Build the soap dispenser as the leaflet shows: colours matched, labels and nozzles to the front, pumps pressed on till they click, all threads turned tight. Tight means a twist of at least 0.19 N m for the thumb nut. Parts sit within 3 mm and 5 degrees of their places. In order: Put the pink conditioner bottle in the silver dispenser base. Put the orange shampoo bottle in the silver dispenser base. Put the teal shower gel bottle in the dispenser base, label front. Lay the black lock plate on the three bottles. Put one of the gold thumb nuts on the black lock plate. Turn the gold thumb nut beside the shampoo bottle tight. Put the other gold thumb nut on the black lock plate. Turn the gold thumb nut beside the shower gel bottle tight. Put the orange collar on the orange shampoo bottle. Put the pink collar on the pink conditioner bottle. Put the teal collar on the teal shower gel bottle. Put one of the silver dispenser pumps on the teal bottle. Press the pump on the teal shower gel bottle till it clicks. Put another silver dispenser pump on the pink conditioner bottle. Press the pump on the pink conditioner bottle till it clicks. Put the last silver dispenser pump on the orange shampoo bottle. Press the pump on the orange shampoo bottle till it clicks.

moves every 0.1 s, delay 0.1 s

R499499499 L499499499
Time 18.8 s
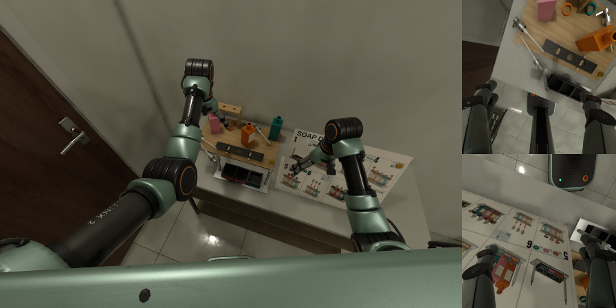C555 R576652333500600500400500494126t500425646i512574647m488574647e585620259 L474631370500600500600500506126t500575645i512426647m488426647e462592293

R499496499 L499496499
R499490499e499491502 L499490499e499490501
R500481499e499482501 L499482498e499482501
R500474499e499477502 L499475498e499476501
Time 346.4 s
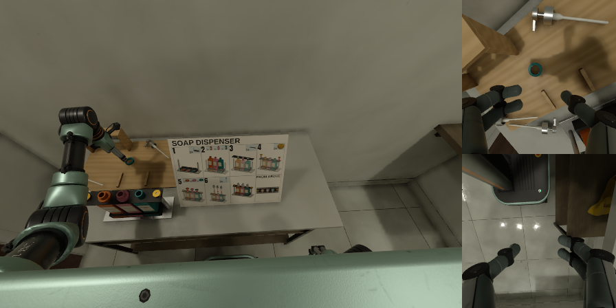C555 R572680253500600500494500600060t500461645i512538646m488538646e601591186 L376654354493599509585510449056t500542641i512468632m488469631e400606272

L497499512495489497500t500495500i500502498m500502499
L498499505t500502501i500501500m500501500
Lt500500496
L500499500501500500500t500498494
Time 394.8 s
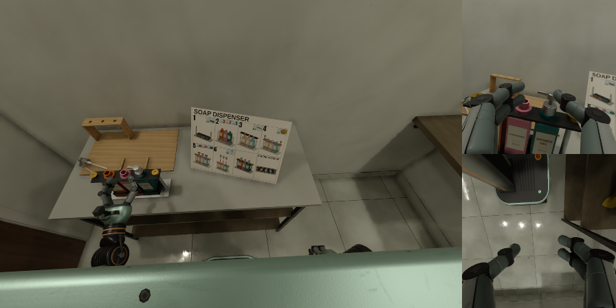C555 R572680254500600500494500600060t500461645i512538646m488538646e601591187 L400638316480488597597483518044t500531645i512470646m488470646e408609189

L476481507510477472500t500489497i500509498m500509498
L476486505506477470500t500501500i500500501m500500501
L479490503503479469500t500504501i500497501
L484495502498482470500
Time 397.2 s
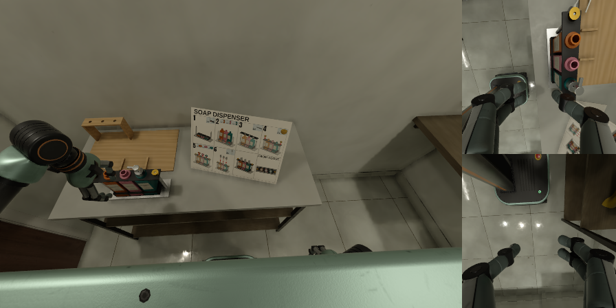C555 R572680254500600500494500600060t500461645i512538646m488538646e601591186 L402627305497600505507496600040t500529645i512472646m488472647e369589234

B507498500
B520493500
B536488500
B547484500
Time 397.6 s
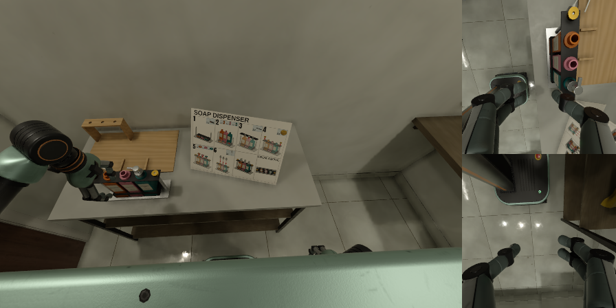C555 R572680255501600501494499600060t500461645i512538646m488538646e602591189 L402627306498600505507495600040t500529645i512472646m488472647e369589236

B550484500
B545485500
B532490500
B514495500
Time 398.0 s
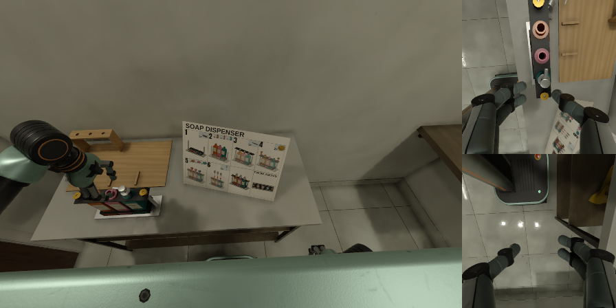C556 R572680253500600500494500600060t500461645i512538646m488538646e601591184 L401627304497600504506496600040t500529645i512472646m488472647e368589232

hold
hold
hold
hold
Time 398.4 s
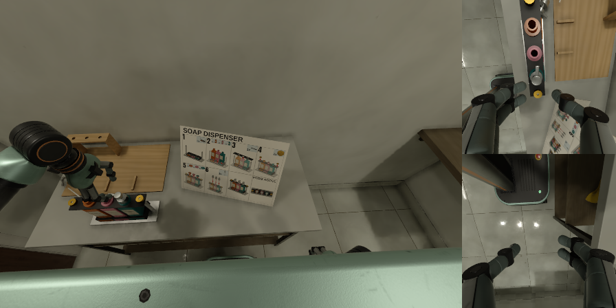C555 R572680253500600500494500600060t500461645i512538646m488538646e602590187 L402627305497600505507495600040t500529645i512472646m488472647e368588234

hold
hold
hold
hold
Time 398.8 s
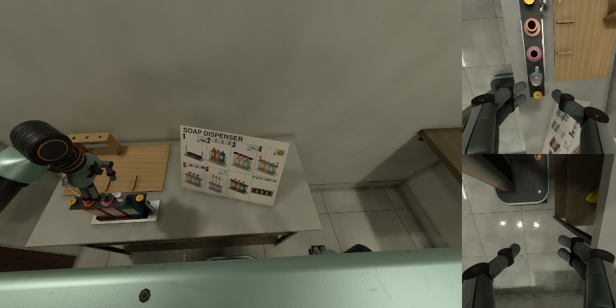C555 R572680253500600500494500600060t500461645i512538646m488538646e601591186 L402627305497600504507496600040t500529645i512472646m488472647e369589233

hold
hold
L498511500497500499500
L496521499495500497500
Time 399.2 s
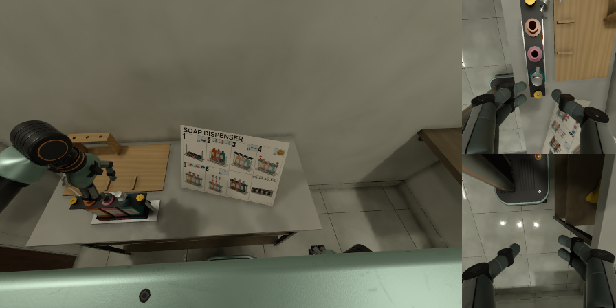C555 R572680254500600500494500600060t500461645i512538646m488538646e601591187 L402627305497600505507495600040t500529645i512472646m488472647e369589234

L497518499
L498506499
hold
hold
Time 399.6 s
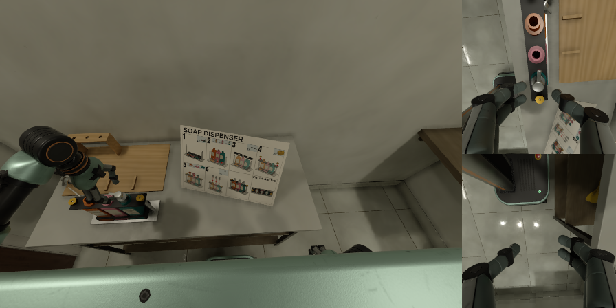C555 R572680254500600500494500600060t500461645i512538646m488538646e601591186 L401633305500600500507500600040t500529645i512472646m488472647e371593233

hold
hold
hold
L501502500
L501505500
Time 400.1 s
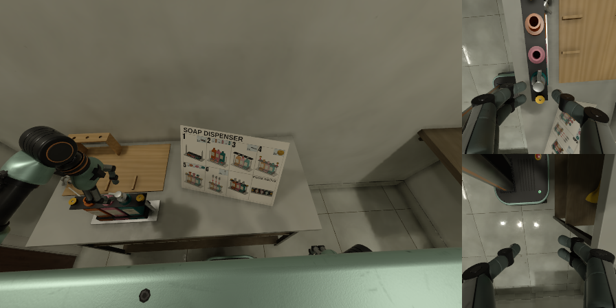C555 R572680254500600500494500600060t500461645i512538646m488538646e601591186 L400633305500600500506500600040t500529645i512472646m488472647e371593233

L502510501499501500500
L502513501499502500500
L502515500
L500514499
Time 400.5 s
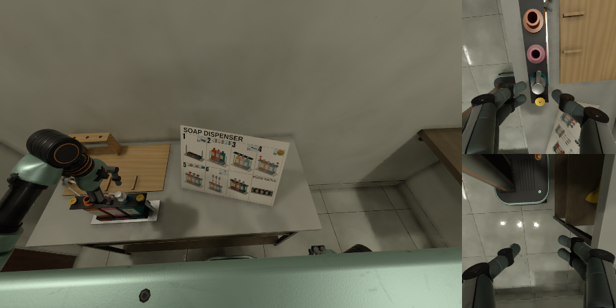C555 R572680254500600500494500600060t500461645i512538646m488538646e601591187 L401637305500600499508501600040t500529645i512472646m488472647e375599233

L500510499
L500505500
hold
hold
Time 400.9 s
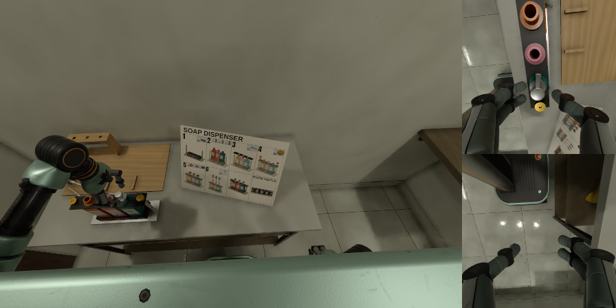C555 R572680254500600500494500600060t500461645i512538646m488538646e601591187 L401642305500600499508501600040t500529645i512472646m488472647e378602232

hold
Lt500496500i500505500m500506500
hold
Lt500496500
Lt500496500i500505500m500506500
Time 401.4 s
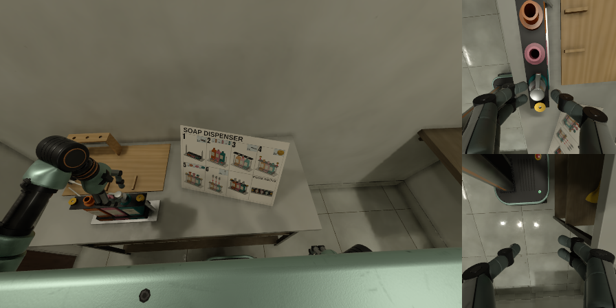C555 R572680254500600500494500600060t500461645i512538646m488538646e601591186 L401642305500600499508501600034t500526645i512475646m488476647e378602232

Lt500496500i500505500m500506500
Lt500496500m500506500
Lt500496500i500505500m500506499
Lt500496500i500505500m500506499
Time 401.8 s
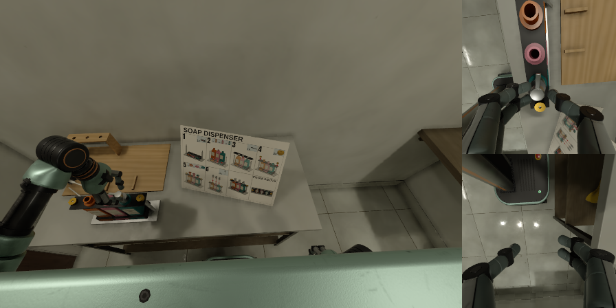C555 R572680254500600500494500600060t500461645i512538646m488538646e601591186 L401642305500600499508501600024t500522645i512480646m488482647e378602232

Lt500496500i500505500m500506500
Lt500496500i500505500
Lt500501500i500505500m500499500
Lt500492497i500506498m500507497
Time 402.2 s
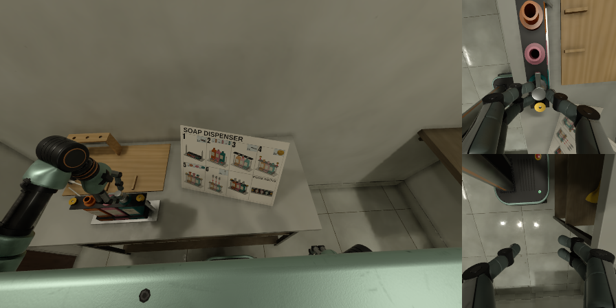C555 R572680254500600500494500600060t500461645i512538646m488538646e601591187 L401642305500600499508501600016t500519646i512485647m488486647e378602232

Lt500482492i500513494m500514493
Lt500480491i500513494m500515494
Lt500483493i500512495m500512495
Lt500483493i500513495m500513495
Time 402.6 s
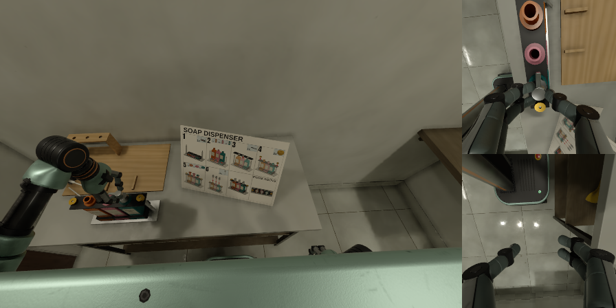C555 R572680254500600500494500600060t500461645i512538646m488538646e601591186 L401642305500600499508501600013t500517645i512486646m488488646e378602232

hold
hold
L500500500500482500500
L500500500500464501500
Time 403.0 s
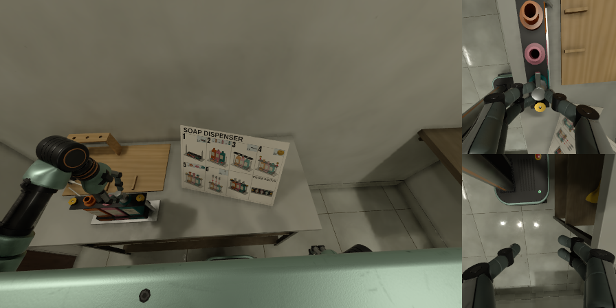C555 R572680254500600500494500600060t500461645i512538646m488538646e601591187 L401642305500600499508501600012t500517645i512486646m488488646e378602232

L500499500500454501500
L499499500501454500500t500481492i500515494m500515494
L499499500501455500500t500479490i500517492m500517493
L499499499500454500500t500477489i500519492m500518492
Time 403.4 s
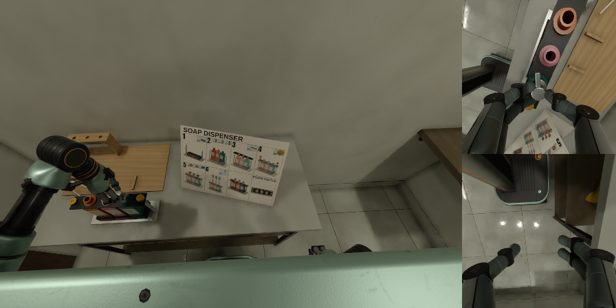C555 R572680254500600500494500600060t500461645i512538646m488538646e601591187 L401642305500600500454500589012t500517645i512486646m488488646e378602232

L500500500500453500500
L499500500500453500500
L500500499500453500500
L499499499500457500500
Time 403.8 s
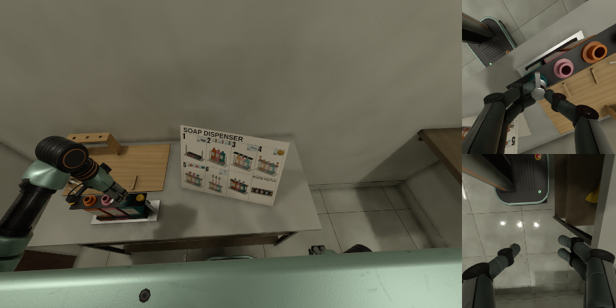C555 R572680254500600500494500600060t500461645i512538646m488538646e601591187 L401642305500600500409500542012t500516645i512486646m488488646e377601232

L500499500500473500500
L500499500500489500500
Lt500479490i500517492m500516493
Lt500484493i500513494m500513495
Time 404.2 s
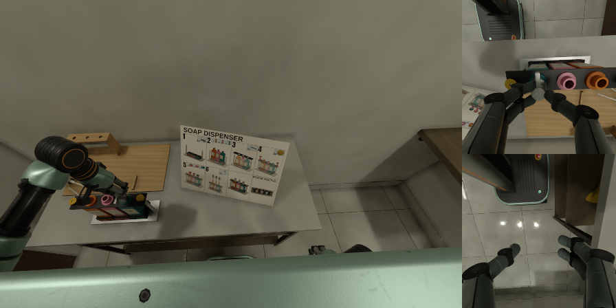C555 R572680254500600500494500600060t500461645i512538646m488538646e601591187 L400642305500600500400500502012t500516645i512486646m488488646e377601232

hold
hold
L500501499
L500503499
L500504500
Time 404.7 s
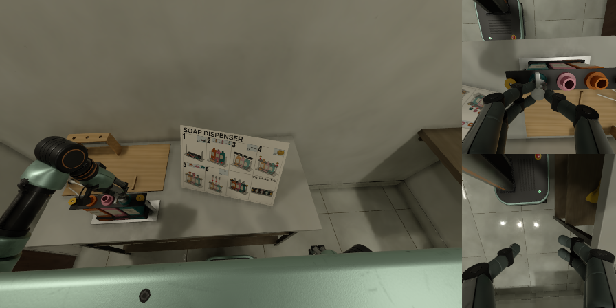C555 R572680254500600500494500600060t500461645i512538646m488538646e601591187 L400642305500600500400500502012t500516645i512486646m488488646e377601231

L500505500t500482492i500516494m500515494
L499507500t500480491i500517493m500517493
L499508499t500477489i500519492m500519491
L499500501
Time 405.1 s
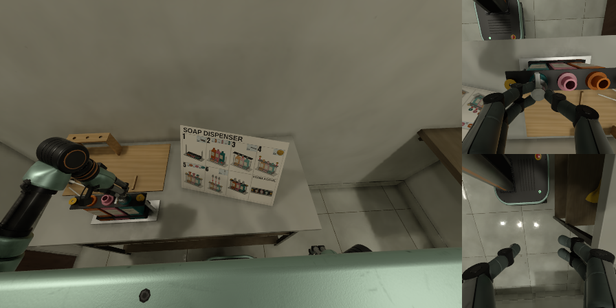C555 R572680254500600500494500600060t500461645i512538646m488538646e601591187 L400643305500600500400500503012t500516644i512486646m488488646e377602232

L499500501
L499501501
hold
hold
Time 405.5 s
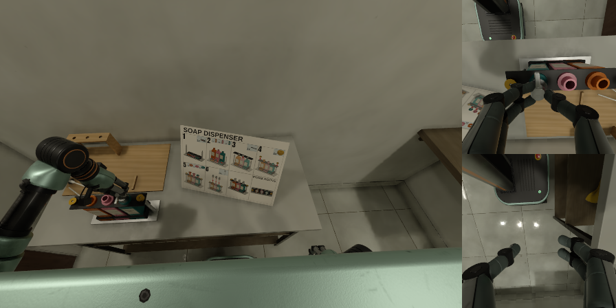C555 R572680254500600500494500600060t500461645i512538646m488538646e601591187 L400643305500600500400500503012t500516644i512486646m488488646e377601232

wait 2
L499500500
L499499500
L499498500
L499497500
L500500500
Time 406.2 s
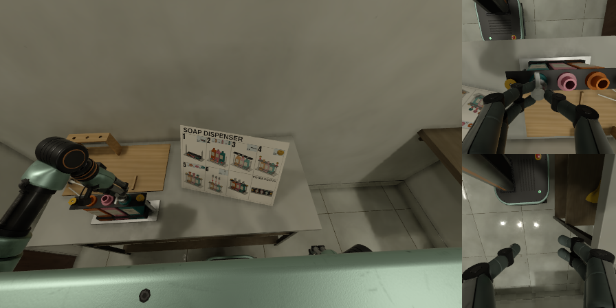C555 R572680254500600500494500600060t500461645i512538646m488538646e601591187 L400642305501600500400501502012t500516644i512486646m488488646e377601231

L500500500
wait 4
Lt500481491i500518492m500517492
Lt500491497i500508497m500508497
Lt500501500i500499500m500499500
Lt500502500i500498500m500498500
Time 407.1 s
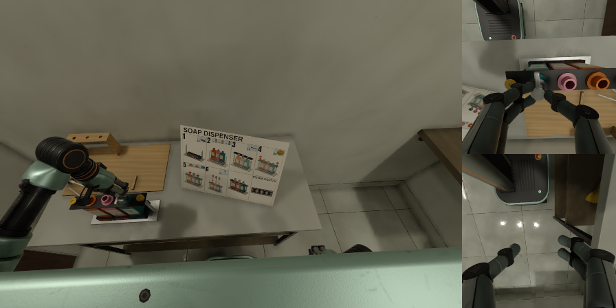C555 R572680254500600500494500600060t500461645i512538646m488538646e601591187 L400642305500600500400500503012t500516644i512486646m488488646e377601231

Lt500503500i500497500m500497500
Lt500503500i500497500m500497500
Lt500508500i500492500m500489500
Lt500506501i500491500m500488500
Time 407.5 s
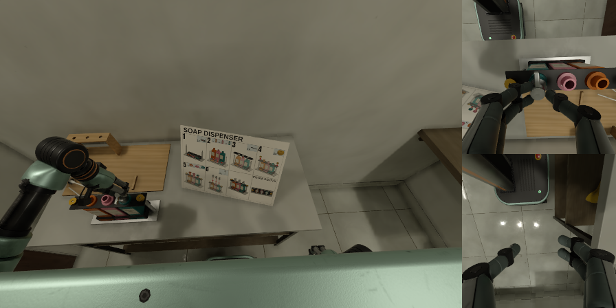C555 R572680254500600500494500600060t500461645i512538646m488538646e601591187 L400642305500600500400500503019t500519645i512482646m488485647e377601231

Li500493500m500491500
L500499499t500502500i500497500m500497500
Lt500502500i500499500m500499500
L500496499t500506500i500495500m500495500
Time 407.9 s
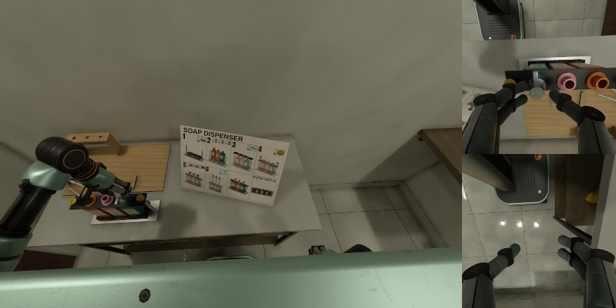C555 R572680254500600500494500600060t500461645i512538646m488538646e601591186 L400642305500600500400500502034t500525646i512474646m488474647e377601231

L500491499t500506500
L500482500i500496500m500496500
L501475500
L501475500
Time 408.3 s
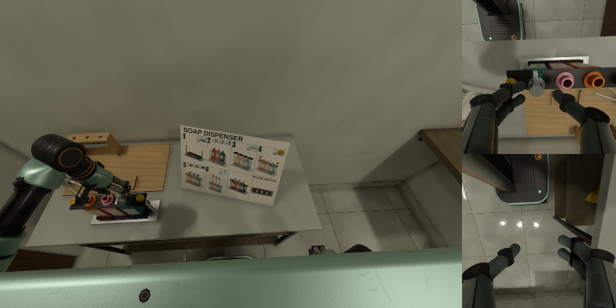C555 R572680254500600500494500600060t500461645i512538646m488538646e601591187 L400639305500600500400500502044t500531645i512470647m488470647e375598232

L500482499
L500489499
hold
hold
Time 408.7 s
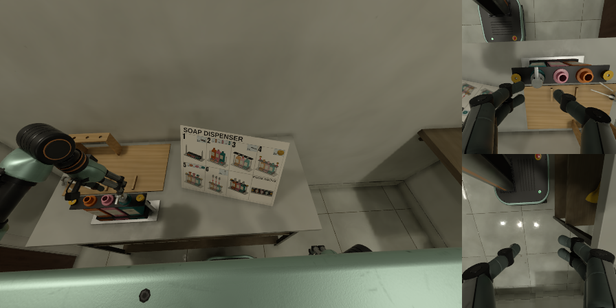C555 R572680254500600500494500600060t500461645i512538646m488538646e601591186 L400631305500600500400500503045t500531645i512470647m488470647e371593234

hold
hold
L501499503499496499500
L501499508499490497500
L502499515498482493500
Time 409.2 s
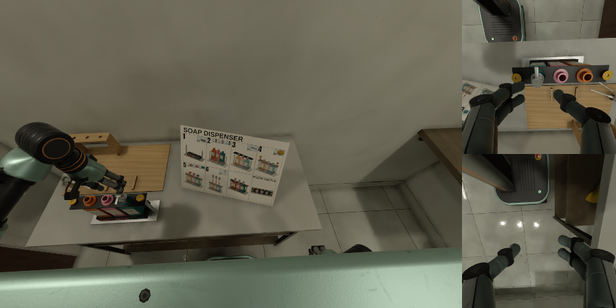C555 R572680254500600500494500600060t500461645i512538646m488538646e601591187 L400631305501600499400501501045t500531645i512470647m488470647e371593235

L503499520497475490500
L504499525496469488500
L504499526495467488500
L504498527494466488500
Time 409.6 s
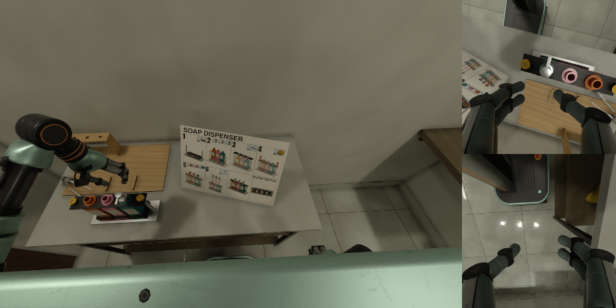C555 R572680254500600500494500600060t500461645i512538646m488538646e601591186 L402631313514599498406513469045t500531645i512470647m488470647e376599241

L504498527493466487500
L504499526492467487500
L504499526490468488500
L503498526488469488500
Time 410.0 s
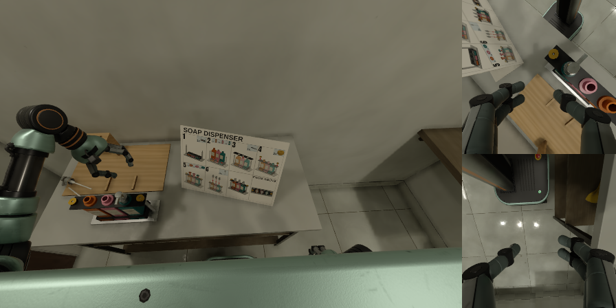C555 R572680254500600500494500600060t500461645i512538646m488538646e601591186 L403631324533594499435522428045t500531645i512470647m488470647e381602250

L504498526487470487500
L504499526485470487500
L504499526484470487500
L504499526482471487500
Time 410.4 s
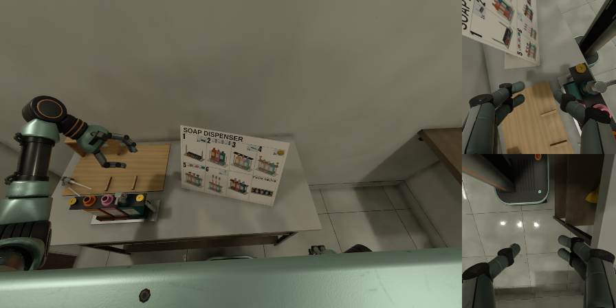C555 R572680254500600500494500600060t500461645i512538646m488538646e601591186 L405630335550586499476513404045t500531645i512470647m488470647e387603260

L504499526481472487500
L504499526480473487500
L504499525480475488500
L504499524479476488500
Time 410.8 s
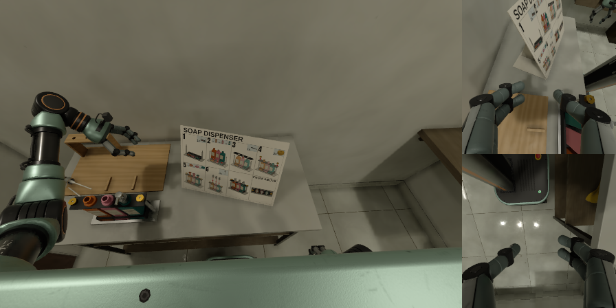C555 R572680254500600500494500600060t500461645i512538646m488538646e601591186 L407630346566575500515487402045t500531645i512470647m488470647e391600271

L504499521481478489500
L503498516485483491500
L502498510491489494500
L501499504496495497500
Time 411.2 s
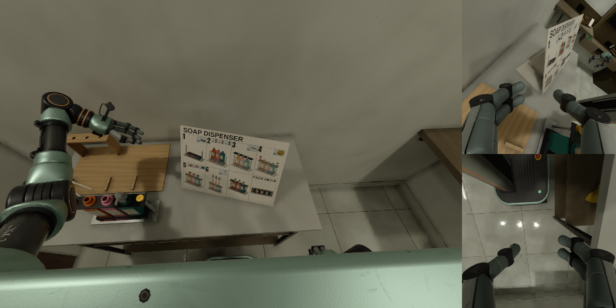C555 R572680253500600500494500600060t500461645i512538646m488538646e601591186 L409630355577564503538458418045t500531645i512470647m488470647e395595280

L500499501499498500500
L500499499
hold
hold
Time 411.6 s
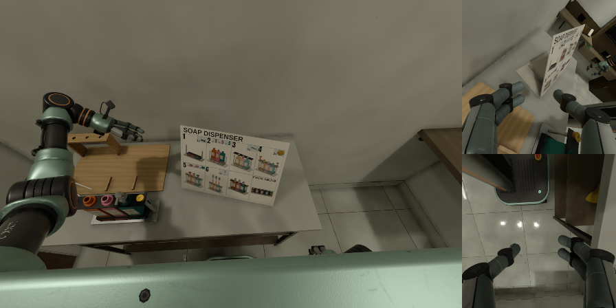C555 R572680253500600500494500600060t500461645i512538646m488538646e601591186 L409629357578562505541454422045t500531645i512470647m488470647e395594282

hold
hold
hold
L500498498
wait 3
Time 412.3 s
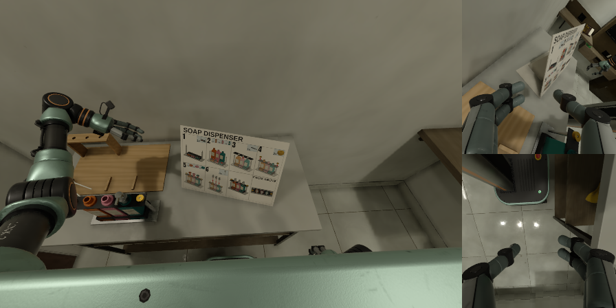C555 R572680254500600500494500600060t500461645i512538646m488538646e601591186 L409629357578562505541454421045t500531645i512470647m488470647e395595281

B499502496
B495509486
B490520471
B486531456
B482540444
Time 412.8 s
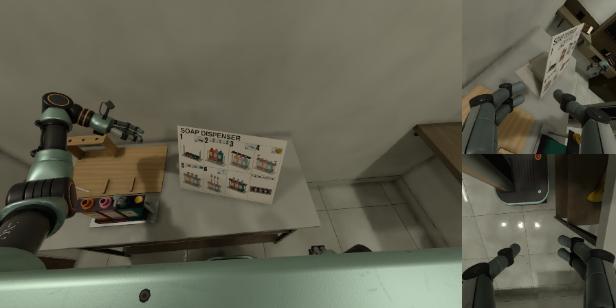C555 R571680253500600500494500600060t500461645i512538646m488538646e600591185 L408629356578563504542454422045t500531645i512470647m488470647e393595280

B479547434
B477552426
B477554422
B478552425
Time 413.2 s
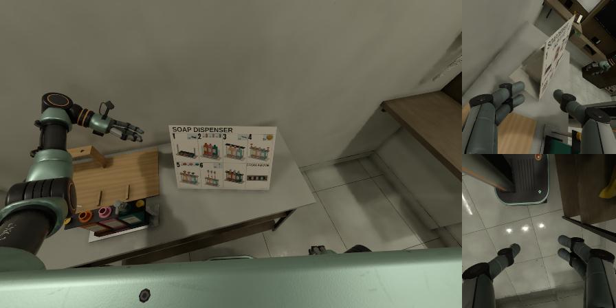C555 R572680253500600500494500600060t500461645i512538646m488538646e601591186 L409629357578562505541454421045t500531645i512470647m488470647e395595281

B479548430
B481544436
B484536447
B488526462
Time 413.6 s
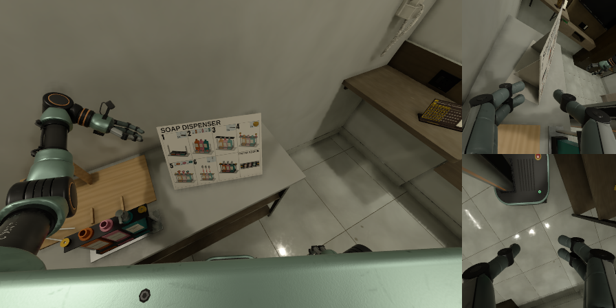C555 R572680254500600500494500600060t500461645i512538646m488538646e602591187 L409629357578562505541454421045t500531645i512470647m488470647e396595282

B492515477
hold
hold
hold
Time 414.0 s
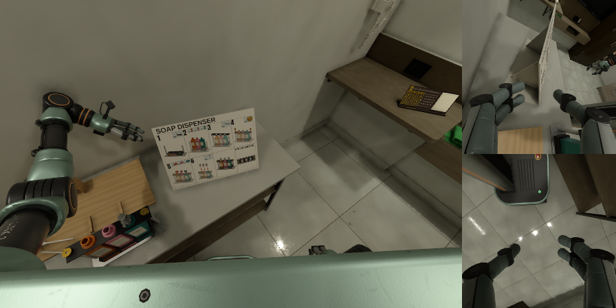C555 R573680254501600500494500600060t500461645i512538646m488538646e603591187 L409629357578562505541454421045t500531645i512470647m488470647e397595282

hold
hold
hold
hold
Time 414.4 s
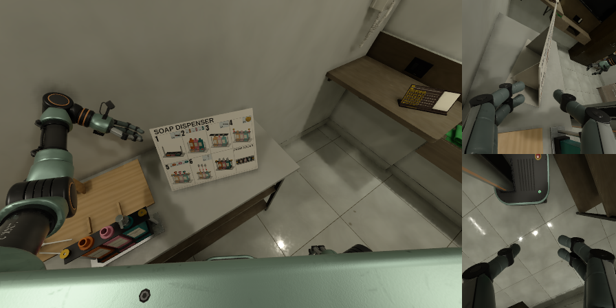C555 R572680253500600500494500600060t500461645i512538646m488538646e601591186 L409629357578562505541454421045t500531645i512470647m488470647e395595281

hold
hold
hold
L508507499498500499500
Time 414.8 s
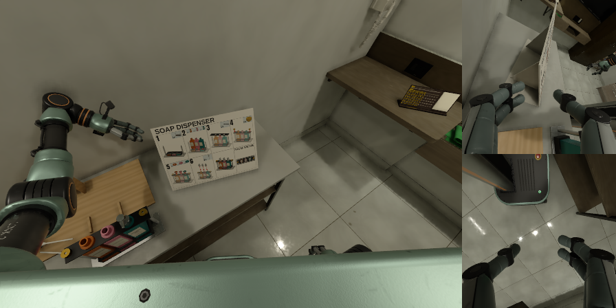C555 R572680254500600500494500600060t500461645i512538646m488538646e601591186 L409629357578562505541454421045t500531645i512470647m488470647e395595281

L514513499495500498500
L512511499
L506504500
hold
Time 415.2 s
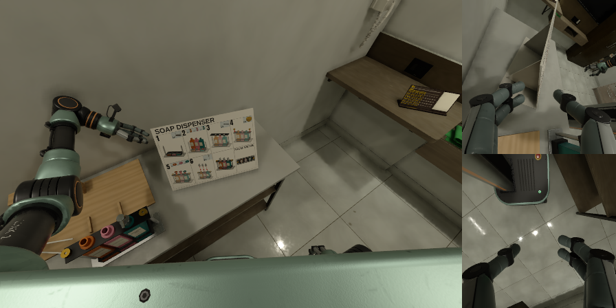C555 R572680254500600500494500600060t500461645i512538646m488538646e601591186 L413633357579561502540450424045t500531645i512470647m488470647e398595283

hold
hold
L502500499
L505501499
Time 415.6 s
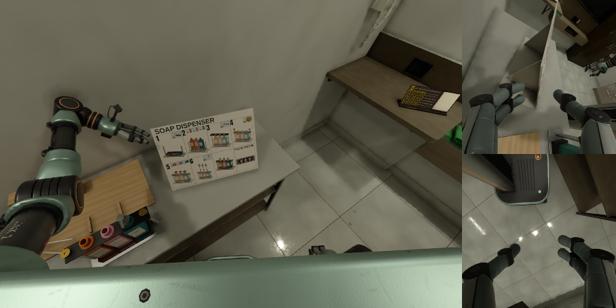C555 R572680254500600500494500600060t500461645i512538646m488538646e601591186 L413633357579561502540450424045t500531645i512470647m488470647e398595283

L510504500
L513507500
L516509499
L517510499
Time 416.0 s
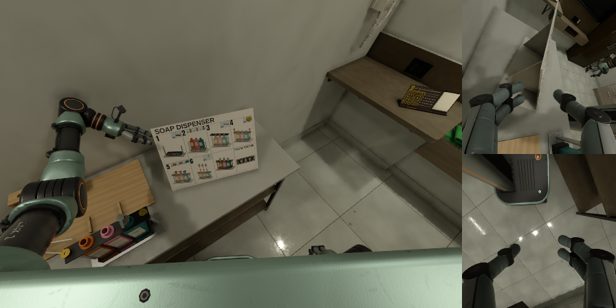C555 R572680253500600500494500600060t500461645i512538646m488538646e601591186 L416635357579561502540450424045t500531645i512470647m488470647e399597282

L517509500
L515508500
L511505499
L507503499
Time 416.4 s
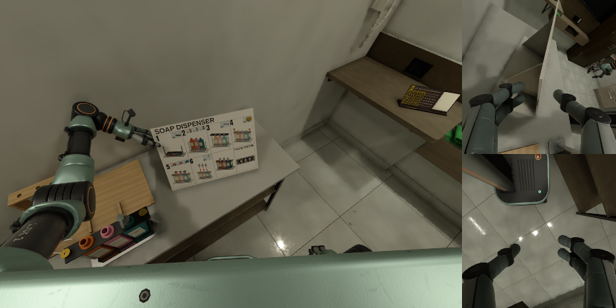C555 R572680254500600500494500600060t500461645i512538646m488538646e601591186 L423640357579561502540450424045t500531645i512470647m488470647e403600281

L503501499
L501500499
hold
Lt500495500i500505500m500505500
